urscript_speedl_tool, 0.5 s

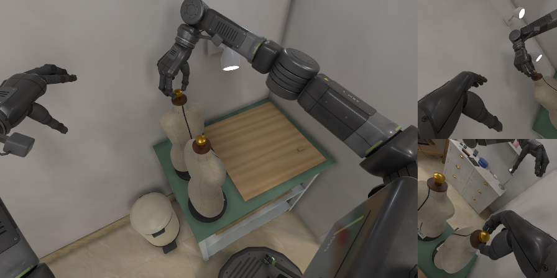R -115 454 541, -4 100 -1, -72 -4 -69, 31, tips 15 24 124, 24 69 126, 6 69 126, -10 40 66, -22 39 59. L -327 324 353, 9 82 57, -13 58 -81, 96, tips 15 12 123, 21 -106 124, 4 -106 125, -13 -107 122, -28 -104 102. Base. Camera 1640, -3 80 60, 100 3 0

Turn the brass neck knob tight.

speedl(in_tool([0.002, 0.002, 0.000, 0.01, -0.01, 0.40]), a=5) # right
rq_move(235) # right
set_thumb([0.001, 0.017, -0.005]) # right
set_index([-0.002, -0.010, -0.004]) # right
set_middle([0.000, -0.009, -0.004]) # right
set_ring([0.000, 0.001, -0.005]) # right
set_little([0.001, 0.000, -0.003]) # right
speedl(in_tool([0.000, 0.000, 0.000, 0.00, 0.00, 0.00]), a=5) # left
rq_move(0) # left
set_thumb([0.000, 0.000, 0.000]) # left
set_index([0.000, 0.000, 0.000]) # left
set_middle([0.000, 0.000, 0.000]) # left
set_ring([0.000, 0.000, 0.000]) # left
set_little([0.000, 0.000, 0.000]) # left
set_base([0.000, 0.000, 0.000])
